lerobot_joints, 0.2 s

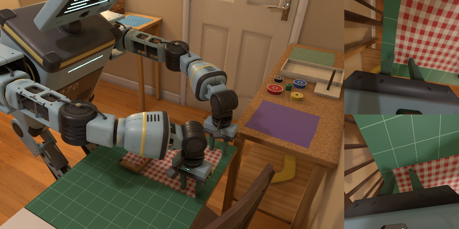R joints 117 7 -96 42 -88 81 -55, 676 -110 16, 1 1 -100, -100 0 -1, 38. L joints 118 6 -100 41 95 -81 -55, 674 108 15, 0 1 -100, -100 1 0, 37. Torso joints 342. Base. Camera 932 -669 715, -42 71 -56, 86 51 1
{"right_j1.pos": 117.1, "right_j2.pos": 7.1, "right_j3.pos": -96.2, "right_j4.pos": 42.1, "right_j5.pos": -87.6, "right_j6.pos": 81.3, "right_j7.pos": -54.8, "right_grip.pos": 35, "left_j1.pos": 118.3, "left_j2.pos": 5.9, "left_j3.pos": -100.0, "left_j4.pos": 41.1, "left_j5.pos": 95.4, "left_j6.pos": -80.9, "left_j7.pos": -55.3, "left_grip.pos": 34, "t1.pos": 342.2, "forward.pos": 0.0, "left.pos": 0.0, "turn_left.pos": 0.0}

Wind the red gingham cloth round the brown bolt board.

{"right_j1.pos": 116.8, "right_j2.pos": 8.7, "right_j3.pos": -96.5, "right_j4.pos": 45.4, "right_j5.pos": -87.9, "right_j6.pos": 80.7, "right_j7.pos": -53.0, "right_grip.pos": 35, "left_j1.pos": 118.1, "left_j2.pos": 7.5, "left_j3.pos": -100.1, "left_j4.pos": 44.5, "left_j5.pos": 94.9, "left_j6.pos": -80.3, "left_j7.pos": -53.5, "left_grip.pos": 34, "t1.pos": 342.2, "forward.pos": -0.1, "left.pos": -0.1, "turn_left.pos": 0.0}
